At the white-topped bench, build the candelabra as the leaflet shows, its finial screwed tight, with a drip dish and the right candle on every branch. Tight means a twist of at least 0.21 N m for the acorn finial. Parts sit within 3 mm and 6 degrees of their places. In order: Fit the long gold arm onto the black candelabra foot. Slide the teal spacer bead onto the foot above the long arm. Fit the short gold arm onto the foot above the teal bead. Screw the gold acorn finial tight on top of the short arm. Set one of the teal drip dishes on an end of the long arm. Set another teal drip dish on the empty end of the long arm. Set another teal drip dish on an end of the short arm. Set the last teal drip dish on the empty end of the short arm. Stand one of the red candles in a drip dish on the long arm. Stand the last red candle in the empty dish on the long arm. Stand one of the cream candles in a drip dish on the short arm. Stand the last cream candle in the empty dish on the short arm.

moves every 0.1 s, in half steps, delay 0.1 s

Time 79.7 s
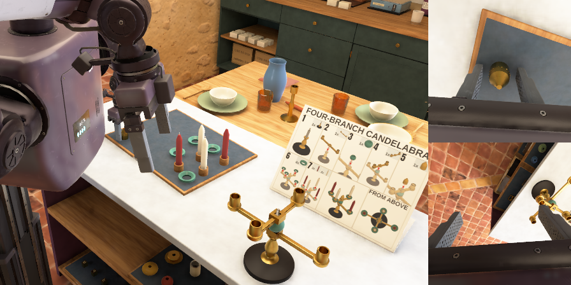C532 R483596398519598497513500599110e430524333 L428713598500600500555500584048e399591554

L499498499501498499460
L499498499500500500460
L499498499500500500460
L499498499500500500470
hold
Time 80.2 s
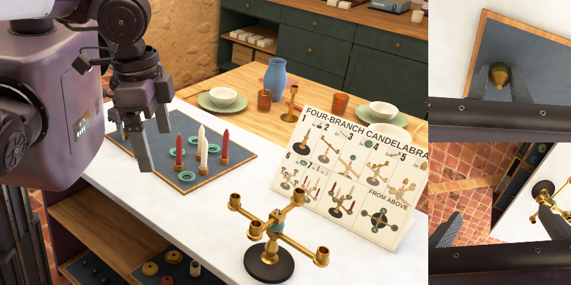C532 R483596398519598497513500599110e430524333 L428713598500600500554500584029e398591554

hold
L499488499
L501476499
L510460493
L522444485
L536432468e479466489
